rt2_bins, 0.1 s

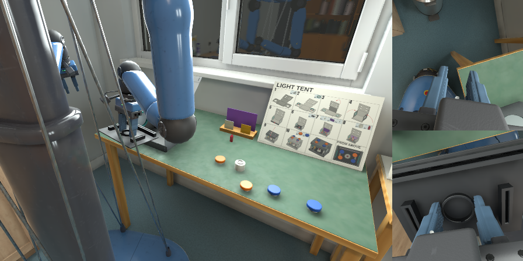R 232 3 137, -11 12 -99, -40 -91 -6, 47. L 392 347 230, 28 12 -95, 69 -71 12, 30. Base. Camera -435 -394 528, 87 17 -47, 20 -98 2

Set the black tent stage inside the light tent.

0 137 129 116 126 130 131 154 128 128 128 128 128 128 174 128 128 128
